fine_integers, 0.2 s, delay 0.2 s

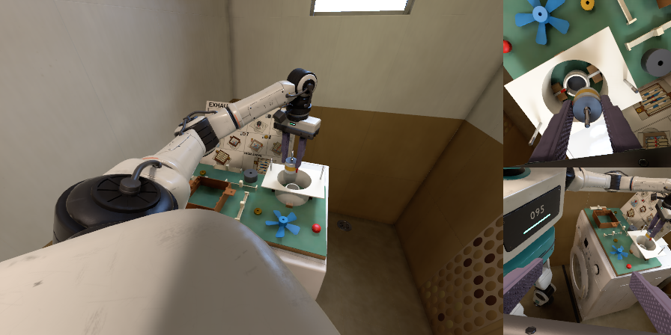R 335 -118 442, -26 77 -58, 92 38 8, 128. L 487 509 163, 6 5 -100, -44 90 2, 41. Base. Head 63 36. Camera 111 78 537, 37 72 -58, 89 -46 0
33502,-11826,44185,-12418,-19337,-7355,12800,48717,50940,16339,-6890,29957,512,4076,0,0,0,10947,6236

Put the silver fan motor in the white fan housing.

33461,-11847,44198,-12411,-19335,-7356,12800,49890,49385,10921,-9751,29843,-143,79,-13,1,5,10942,6235
